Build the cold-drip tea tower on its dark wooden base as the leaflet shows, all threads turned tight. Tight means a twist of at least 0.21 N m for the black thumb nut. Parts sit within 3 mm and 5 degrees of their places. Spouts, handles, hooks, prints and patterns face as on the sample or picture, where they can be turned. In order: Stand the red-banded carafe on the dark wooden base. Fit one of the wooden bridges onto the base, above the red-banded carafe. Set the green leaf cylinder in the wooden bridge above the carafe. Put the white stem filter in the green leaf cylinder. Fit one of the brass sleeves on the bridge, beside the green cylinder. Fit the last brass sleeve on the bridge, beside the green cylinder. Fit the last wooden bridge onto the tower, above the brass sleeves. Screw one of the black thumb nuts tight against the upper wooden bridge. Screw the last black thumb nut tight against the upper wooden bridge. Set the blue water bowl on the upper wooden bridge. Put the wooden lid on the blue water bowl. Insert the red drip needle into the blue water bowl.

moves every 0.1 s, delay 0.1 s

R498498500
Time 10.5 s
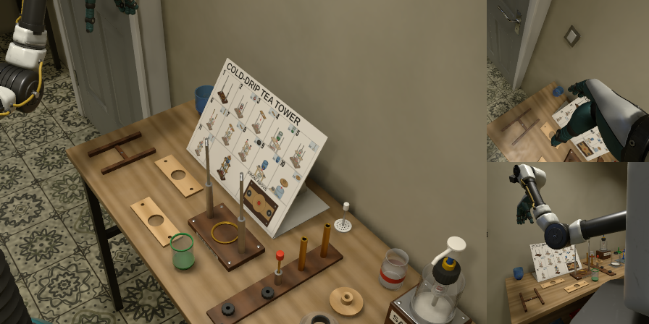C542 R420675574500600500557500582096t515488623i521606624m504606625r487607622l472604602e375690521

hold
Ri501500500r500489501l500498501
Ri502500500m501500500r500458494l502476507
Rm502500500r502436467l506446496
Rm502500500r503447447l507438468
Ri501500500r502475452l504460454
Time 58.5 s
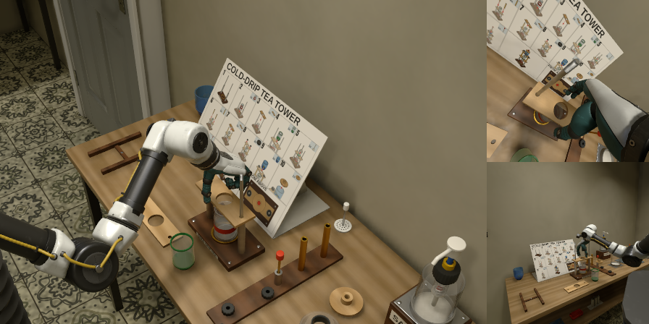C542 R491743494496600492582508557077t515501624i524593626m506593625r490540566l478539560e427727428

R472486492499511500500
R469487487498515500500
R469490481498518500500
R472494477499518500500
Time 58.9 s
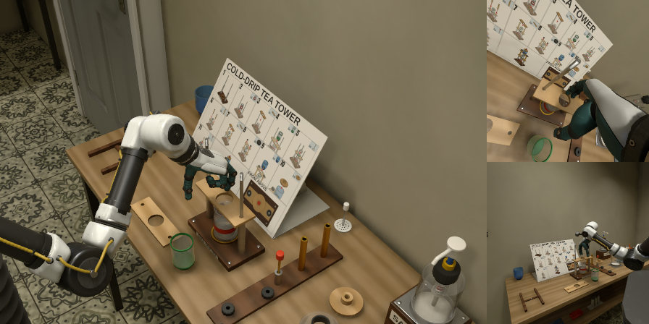C542 R479739490495599491591508540078t515501624i524593626m507593625r490540566l478539560e422732427

R476499475502517499500
R480506475504515497500
R483512475504514496500
R485518477504513497500
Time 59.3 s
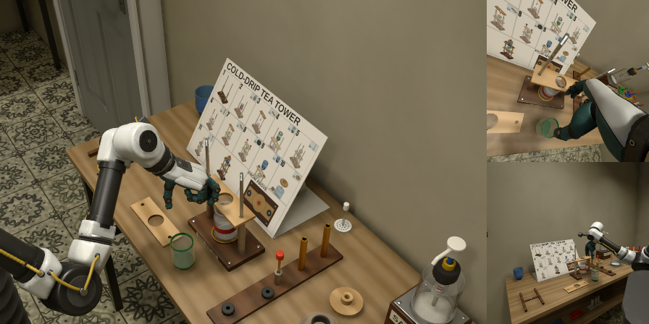C542 R471741480498600496598503519078t515501624i524593626m507593625r490540566l478539560e418735416

R488526482503510498500
R492533488502506498500
R495531495
R497523499
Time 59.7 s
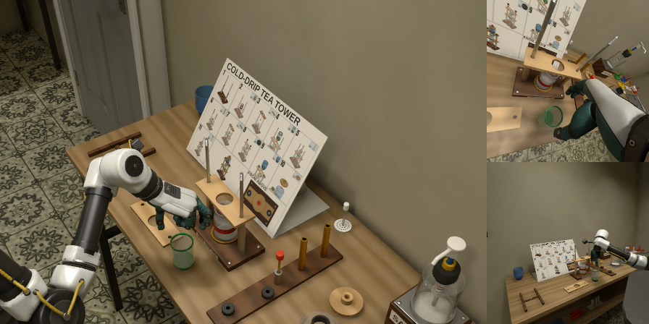C542 R468755474500600500600500509078t515501624i524593626m507593625r490540566l478539560e411739406

R499512501
hold
hold
hold
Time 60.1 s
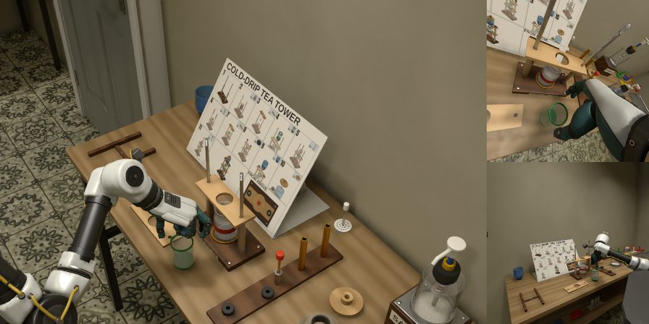C542 R468757474500600500600500509078t515501624i524593626m507593625r490540566l478539560e409740405

hold
hold
hold
R499499501
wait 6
R497508500t500504500i500496500m500495500
R496518500500501500500
R496524499t500504500i500496500
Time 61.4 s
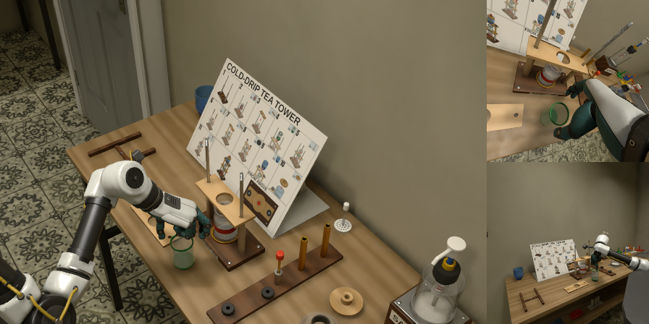C542 R467761474500600500600500509072t515503624i524590626m507590625r490540566l478539560e406741405

R499519500t500503500i500499500
R499512500t500507500i500497500m500497500r500501498l501501498
Rt500502500i500499500m500499500r500501500l501500500
Rt500506500i500497500m500496500r500501498l500500498
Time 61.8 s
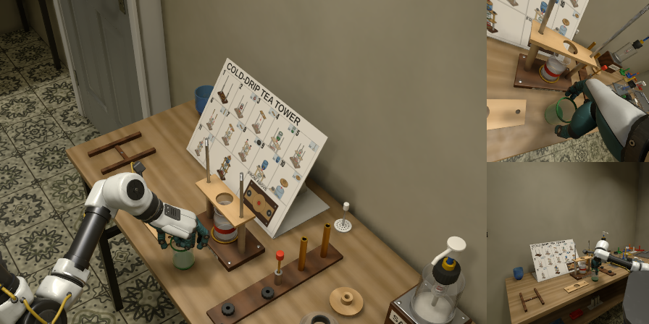C542 R467767474500600500600500509064t515508625i524587626m507587625r490540565l479539559e403742405

R499498501t500497500i500501500m500501500r500500501l500500501
Rt500505500i500495500m500494500
R499499501t500511500i500489500m500488500
R499500501t500511500
Rt500500499i500497500m500499500
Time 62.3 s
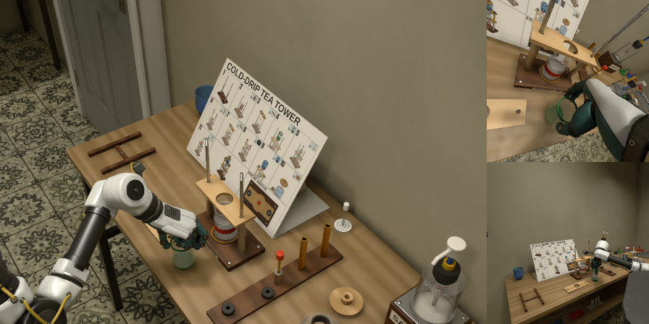C542 R467767474500600500600500509049t515515625i524578626m507579626r490540566l479539559e403743405

R499500500t500505499m500498499r500500499l500500499
Rt501514498i499497499m499495498r500500497l500500497
Rt501520497i499493499m499492498
Rt501518497r500500497l501501497
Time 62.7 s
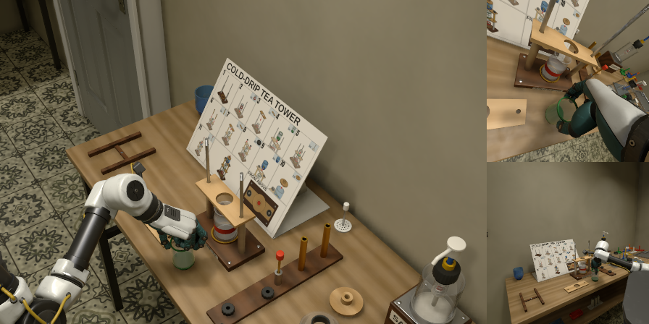C542 R467767474500600500600500509048t515516624i523579625m506579625r490540564l478539557e403743405

R500497501t501520497i499489499m500488498r500500497l501501498
R499487501l501501498
R500475501m500487497r500500497l500500498
R502461504500498500500m500488497l500500498
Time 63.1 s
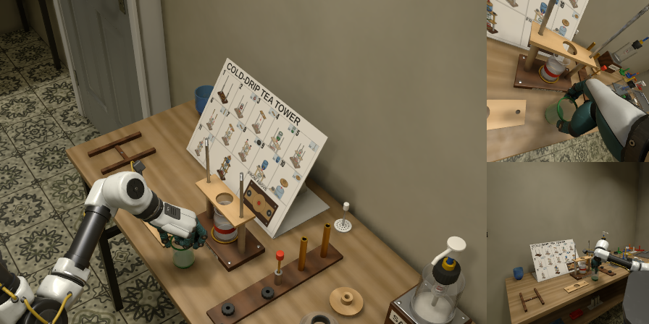C542 R467761474500600500600500509047t515516624i523577626m506578625r490540560l479540554e405742405

R506452507500496500500t500521496i500491498m500489497r500501497l500500498
R511448513499493500500
R517448518499489500500r500501498l500501498
R520450522499486501500
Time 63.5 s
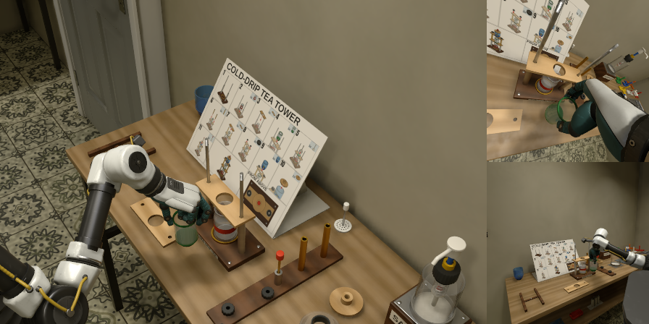C542 R473741479500600499598501521047t515516624i524577625m506578625r490541558l479541552e418735411

R523451524499485501500r499501498
R525454524499484500500
R527456525500482499500
R528464523501482499500
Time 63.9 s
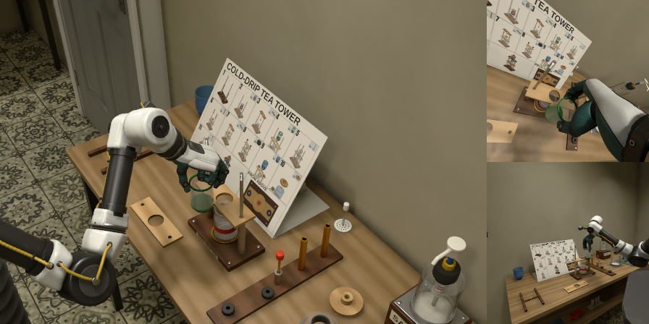C542 R482725488499600497592502540047t515516624i524577625m506578625r490542556l478541551e429725423

R527474520502484499500
R520493513502488500500
R512509508502492500500
R505520503
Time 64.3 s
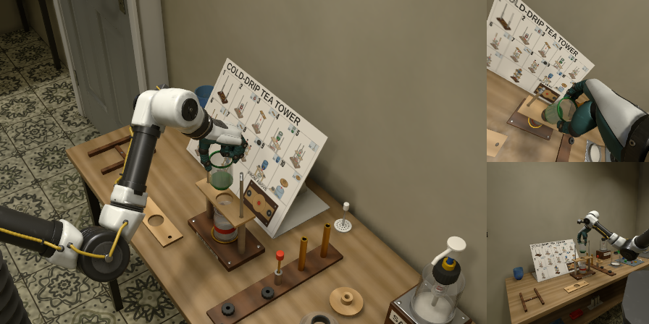C542 R492721494499600499583501556047t515516624i524577625m506578625r490542556l478541551e434719428

R500521501501499499500
R498513500
hold
hold
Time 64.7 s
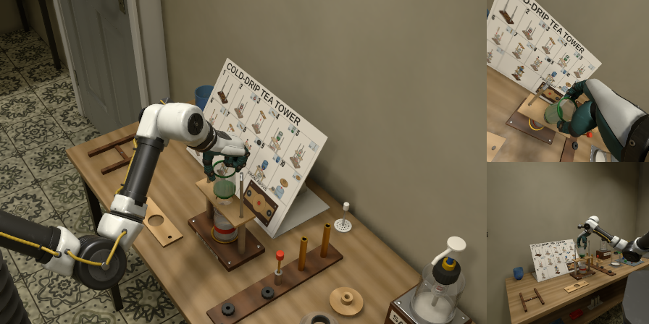C542 R492728495500600500582500557047t515516624i524577625m506578625r490542556l478541551e432722425

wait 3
R498497499
hold
R498498499
hold
hold
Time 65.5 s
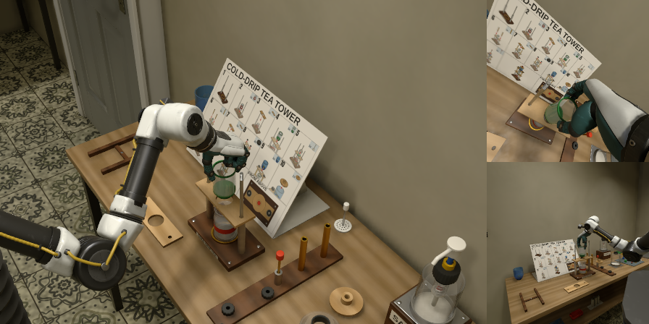C542 R492728495500600500582500557047t515516624i524577625m506578625r490542556l478541551e432722425

hold
hold
Rt502521496i498492499r500501499
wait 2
R498503500
R498509500499500499500
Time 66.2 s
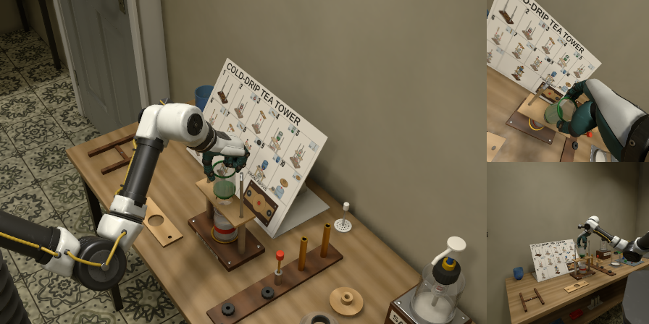C542 R492728495500600500582500557047t515516624i523578625m506578625r490543556l478541551e432722425

R498512500
R498510501
R498507500
R498505500
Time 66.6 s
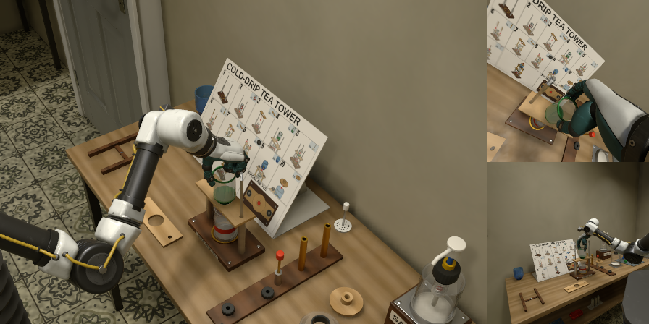C542 R492733495501600499582500557047t515516624i523578625m506578625r490543556l478541551e430724424

R499503500
R499502500
hold
hold
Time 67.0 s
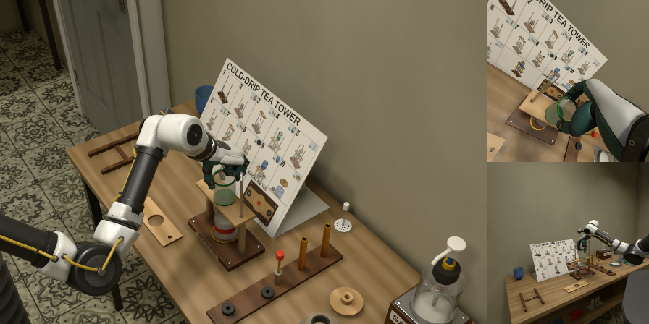C542 R492735495501600499582500557047t516516624i523578625m506578625r490543556l478541551e430725424

Rt500516497i500493499m500492498
R499497499t500505500i500498500m500497500
R499495500t500499500i500501500m500501500
R499492500t500497500i499503500m500503500
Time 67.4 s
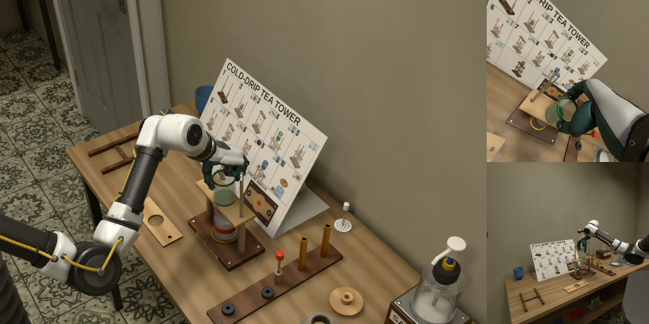C542 R492734495500600499582500557049t515515625i523578625m506579626r490543556l478541551e430725424

R498486500t500496500i500505500m500505500
R498478500t500489500i500512500m500511500r500498504l500499502
R498470500t500491500i501509500m500508500r500499504l500498505
R498464500t500494500i500505500r500498507l500499504
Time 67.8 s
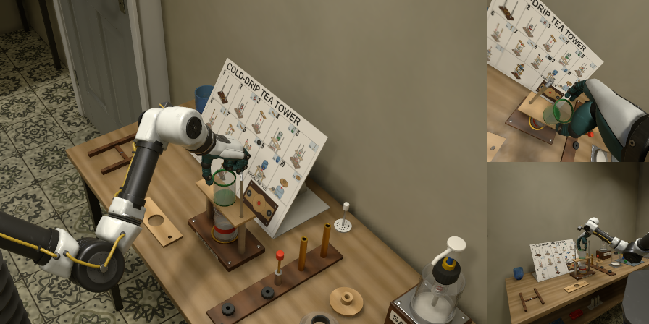C542 R492727495501600499582500557068t515506625i523589625m506588626r490541559l478540553e432722426

R494458496501499500500
R489456493501498500500i500499500r500500504l501500502
R483456488500497500500r500500502
R480461486500496501500r500500502
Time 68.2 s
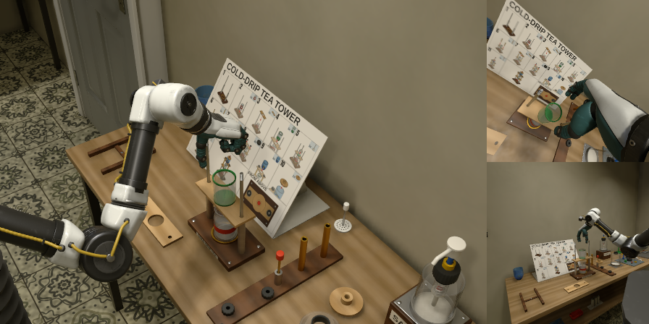C542 R488710492501600500581499559070t515504625i523589625m506589626r490541564l478540557e437715426

R482470488500496501500r500500502l500500502
R487479492r500500502
R493489496
Rl501500501
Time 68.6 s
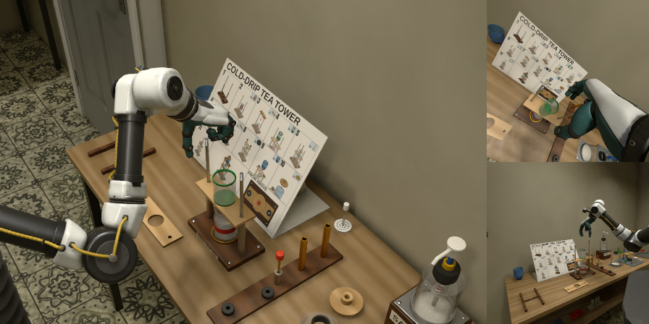C542 R483702488500600500579500562070t515504625i523589625m506589626r490541566l478540559e441709421

hold
R499498501
Rl500499501
B501496501
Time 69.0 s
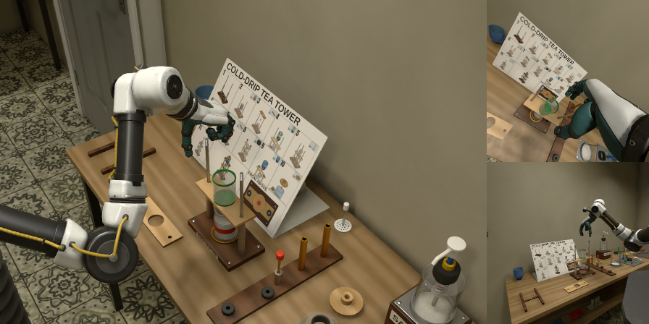C542 R483702488500600500579500562070t515504625i523589625m506589626r490541566l479539559e441709420

B502489503
B503480505
B504472507
B505464509
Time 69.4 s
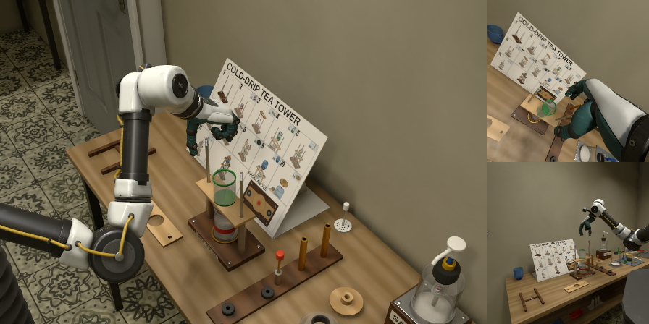C542 R491701488500600500578500563070t515504625i523589625m506589626r490540566l478539560e448709419

B507458511
B508452512
B508448513
B508446514
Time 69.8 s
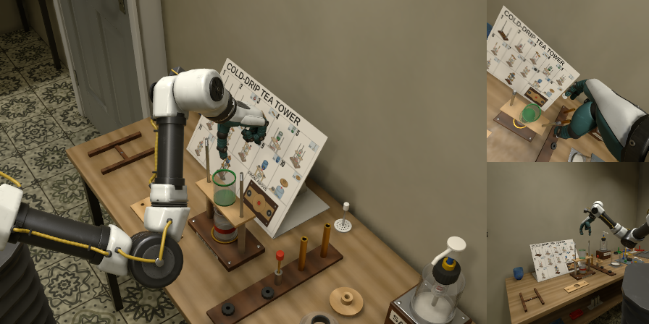C542 R506702487500600500576500565070t515504625i523589625m506589626r490540566l478539560e467709417

B509444515
B510443515
B509443515
B509445514
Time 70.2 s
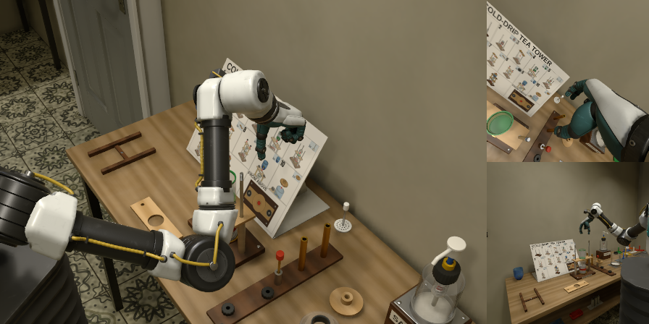C542 R526702487500600500573500569070t515504625i523589625m506589626r490540566l478539560e490709415

B508448513
B508453512
B507458511
B506465509
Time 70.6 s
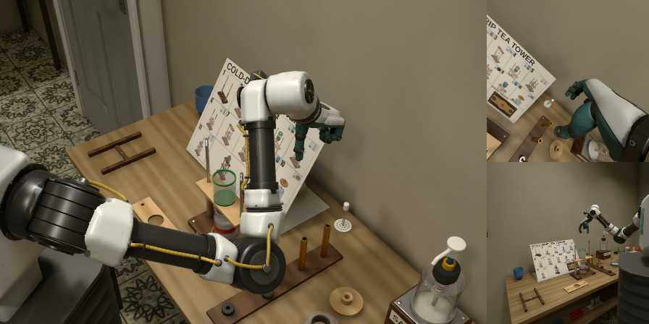C542 R543702487500600500570500571070t515504625i523589625m506589626r490540566l478539560e510710415

B504473507
B503480506
B502488504
hold
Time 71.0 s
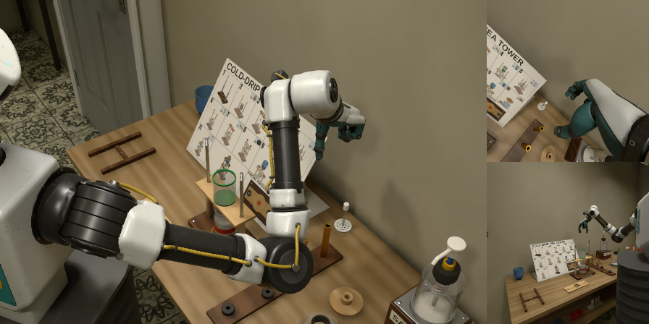C542 R551702488500600500569500572070t515504625i523589625m506589626r490540566l478539560e518710415

hold
hold
hold
hold
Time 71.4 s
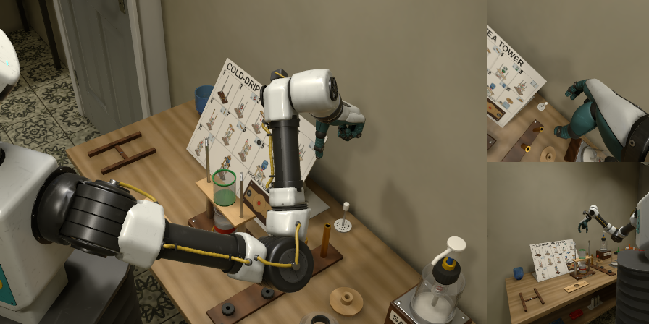C542 R550701488500600500569500572070t515504625i523589625m506589626r490540566l478539560e518709415

hold
hold
hold
hold
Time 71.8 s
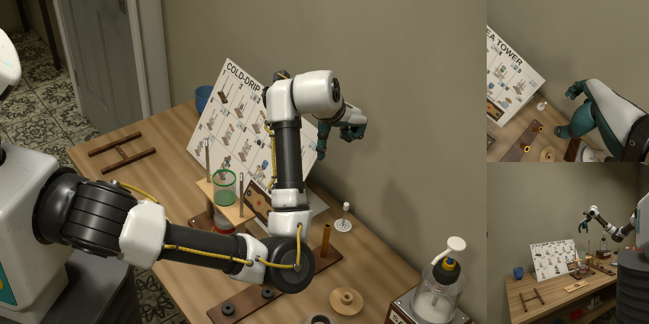C542 R551702488500600500569500572070t515504625i523589625m506589626r490540566l478539560e519709415

R498498500
hold
hold
R503510504500502500500t500511500i500488500m500488500
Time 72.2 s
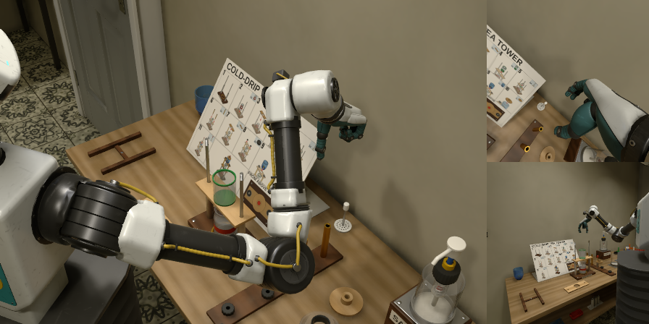C542 R551702488500600500569500572070t515504625i523589625m506589626r490540566l478539560e519709414

R507523509500504500500
R511538515500505500500t500510500i500488500m500488500
R514546518500506500500t500508500i500495500
R516552519500507499500t500503500i500497500m500497500
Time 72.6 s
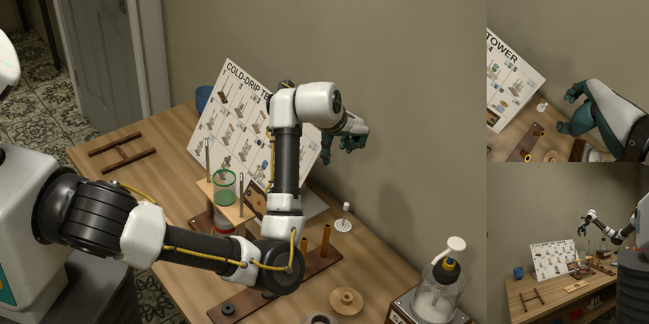C542 R555716493499600500574501568045t515516625i523575625m506576626r490540566l479539560e512717419

R516551519500508499500t500502500
R515552518500508499500i500498500m500498500
R515551517500507499500t500506499i500496500m500496499r500500498l500501498
R514551514t500502500i501500500m500500499r500499500l501500500
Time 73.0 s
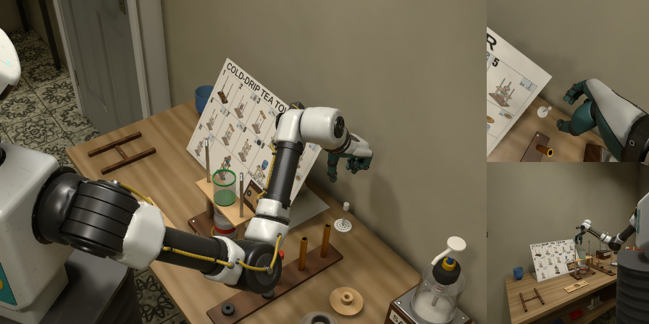C542 R562738501499600500580501560040t515518625i523573625m506573625r490540566l478539560e503726426

R514549512500503499500i500501500m500501500
R509539507r500500501
R503527503
R499514500
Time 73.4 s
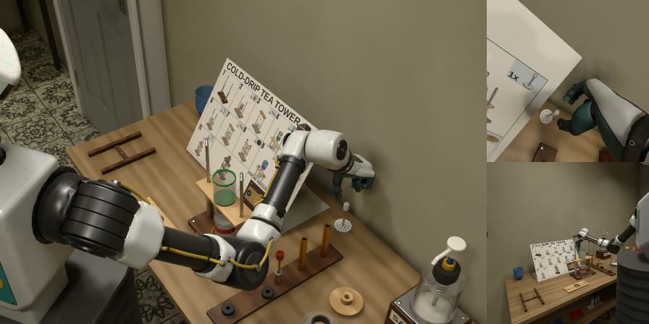C542 R567756504500600499582501558040t515520625i523574625m506574625r490540566l479539560e499728429

hold
R499498499
hold
hold
hold
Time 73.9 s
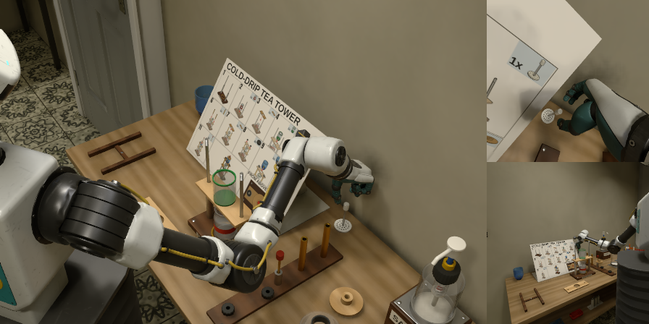C542 R567756504500600500582500557040t515520625i523574625m506574625r490540566l479539560e498729429

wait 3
R501506500t500506500i500495500m500495500
R502515500
R501519500t500506500i500495500m500495500
R500516500t500503499i500499499m500498499
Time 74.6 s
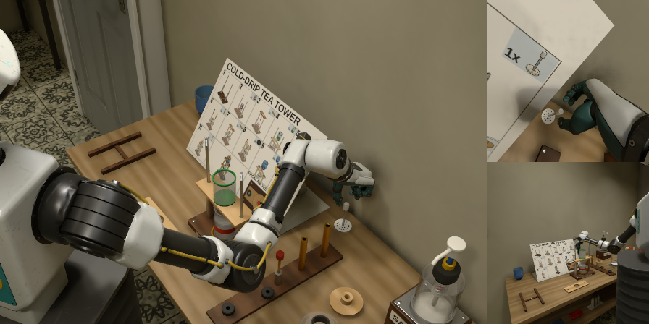C542 R567761504500600500582500557031t515524625i523570625m506570625r490540566l479539560e497730429

R499509500t500509498i500496499m500496499r500500498l500501498
R498503499t500503499i500499500m500499500r500500499l500501500
Rt500507499i500496500m500497500r500500498l500500499
Rt499496501i500501501m500500501r500500501l500500501
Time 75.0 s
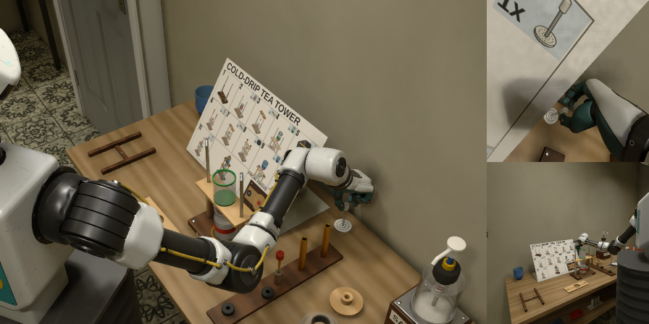C542 R567765504500600500582500557021t516531623i523567625m506567625r490540565l479539559e497730429

Rt499501501i500496500m500496500
Rt500501501i500496500m500496500l500500501
R499499500i500495500m500495500
Rt500504500i500496500m500495500
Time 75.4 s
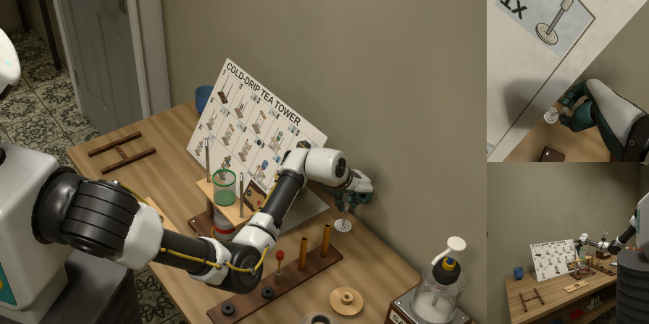C542 R567765504500600500582500557017t515531624i523563625m506563625r490540566l479539560e497730429

Rt500505500i500496500m500495500
Ri500495500m500495500
Rt500505500i500495500m500495500
Rt500500499i500497500m500495500
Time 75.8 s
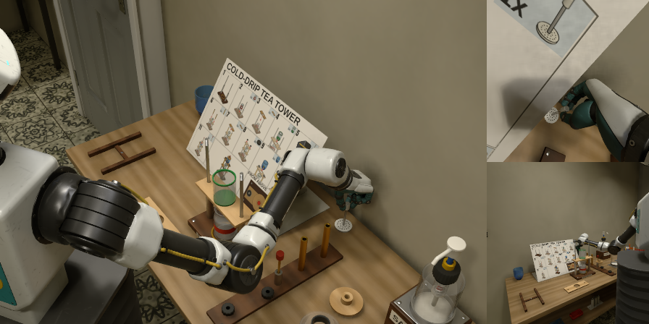C542 R568765504500600500582500557008t515535625i524558626m506558626r490540566l479539560e497730429

Rt500506498m500498499
Rt501514495i499496498m500496497r500500497l500500498
R499495499t502522492i498493496m500493495l501500497
R498487499i498491496r500500497
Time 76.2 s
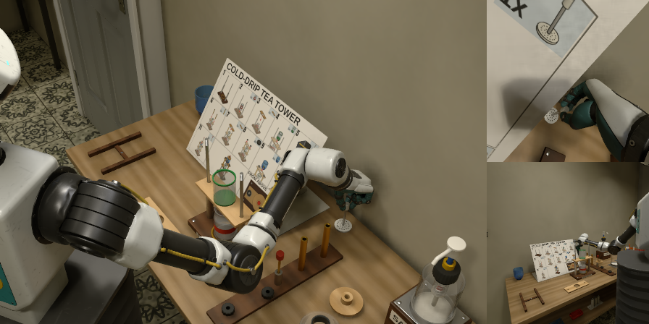C542 R568765504500600500582500557006t515536624i524558625m506557625r490540565l478539559e497730429

R498477499m499491496r500500497l501501497
R497466497r500500497
R496458494l500500498
R494453489500498500500r500500497l500500498
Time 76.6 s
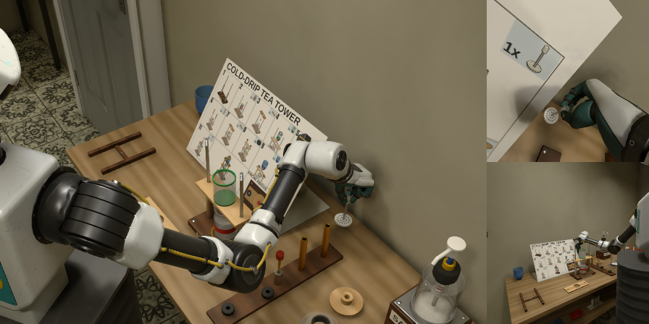C542 R567755504500600500582500557005t515538624i524558625m506557625r490540561l479540555e499728428

R492453484500497500500
R495453480500496500500r500501497l500501498
R499452480500495501500
R502451479500494501500
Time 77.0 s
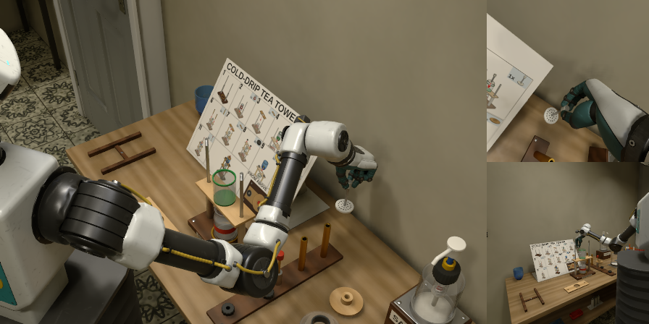C542 R565734496500600500579500562004t515538624i524558625m506557625r490541558l479541553e508723421

R502451479500494500500t502517494r500501498l500501498
R501452479500494500500
R500455481500494500500
R500464485500495500500i498489496r499502499
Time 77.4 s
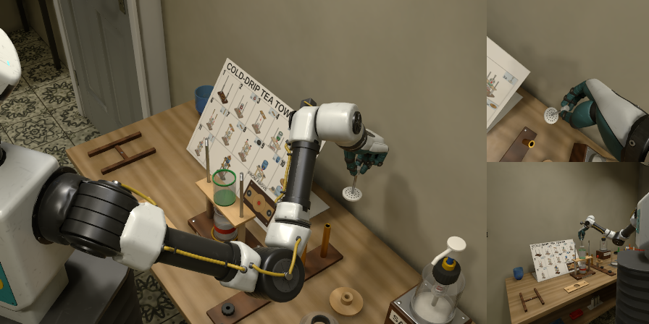C542 R566718489500600500574500567004t515538624i524558625m506557625r490541556l478542551e518711411

R500475490500497501500
R499487495
hold
R499498500
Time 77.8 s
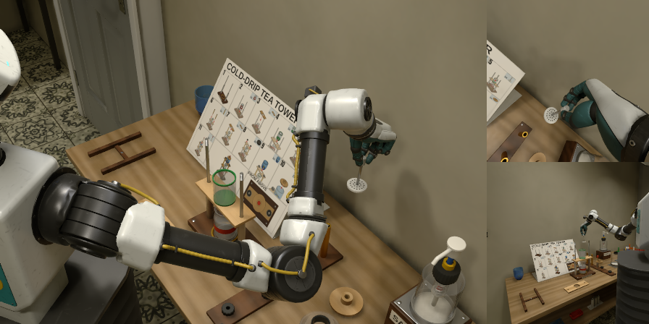C542 R567709485500600500571500570004t515538624i524558625m506557625r490543556l478542551e521706407

R499498500
hold
B493501505
B481502514
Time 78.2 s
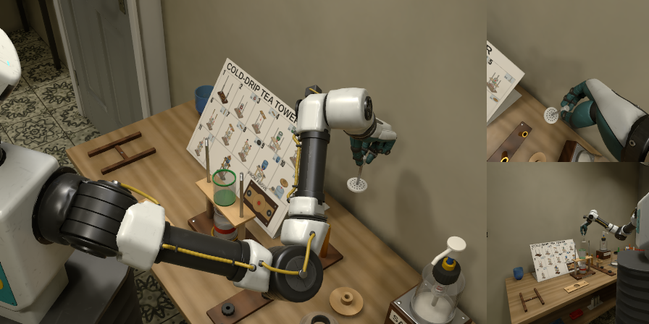C542 R567710485499600500571500570004t515538624i524558625m506557625r490543556l478542551e521706407

B467503524
B454504533
B444505540
B437505545
